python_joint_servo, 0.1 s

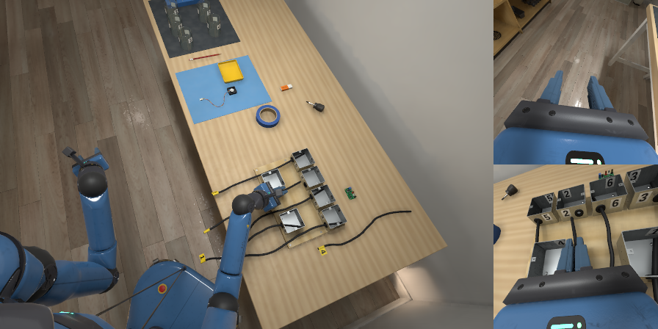R joints -20 17 93 -41 -71 -125, 670 -144 65, 74 -39 -55, -52 -85 -9, 7. L joints 29 -5 141 -29 -87 -156, 378 506 162, 35 74 -57, 91 -42 0, 48. Torso joints 586. Base. Camera 278 -146 1048, 38 17 -91, 51 -86 6
right.servo_j([-0.358, 0.302, 1.620, -0.721, -1.236, -2.190])
right.gripper.move(0.007)
left.servo_j([0.514, -0.085, 2.463, -0.499, -1.521, -2.724])
left.gripper.move(0.048)
torso.move(0.586)
base.move(0.000, 0.000, 0.000)

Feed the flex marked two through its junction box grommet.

right.servo_j([-0.358, 0.301, 1.622, -0.731, -1.248, -2.178])
right.gripper.move(0.000)
